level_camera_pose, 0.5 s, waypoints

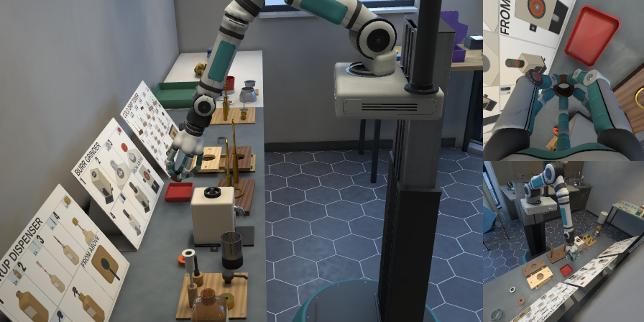R -239 733 1483, -41 91 -2, 77 33 -54, 32, tips 0 -23 147, 22 -7 146, 15 20 146, -14 20 147, -23 -7 146. Base. Camera 864, -2 43 90, 100 4 0
R440683621459591498577533446032t500500500i500500500m500500500r500500500l500500500 B500500500

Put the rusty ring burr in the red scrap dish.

R435698641486599501576511436017t500514493i482506490m490484490r511484490l517505490
